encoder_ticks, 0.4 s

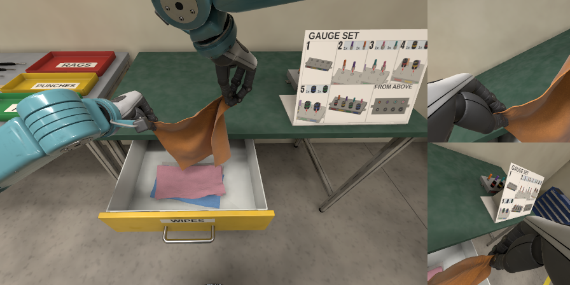R joints 134 2 -110 86 101 -98 135, 502 -34 1073, 1 9 -100, 50 -86 -7, 0, tips 14 46 124, 22 51 126, 4 46 122. L joints 59 45 -47 137 29 -92 78, 501 151 996, 28 -26 -93, -96 -16 -25, 0, tips 13 -43 124, 22 -50 125, 3 -47 124. Torso joints 259. Base. Head 0 49. Camera 166 0 1311, 66 0 -75, 0 -100 0
3574,2075,796,3031,3203,928,3589,0,14,46,124,22,51,126,4,46,122,2723,2560,1510,3602,2375,1005,2934,0,13,-43,124,22,-50,125,3,-47,124,259,0,0,2048,2048,2602

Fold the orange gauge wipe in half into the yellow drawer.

3561,2102,804,3116,3128,968,3522,0,19,73,110,19,29,115,5,41,120,2831,2609,1511,3556,2579,1019,2776,0,18,-70,110,18,-29,115,5,-40,119,260,0,0,2048,2049,2602
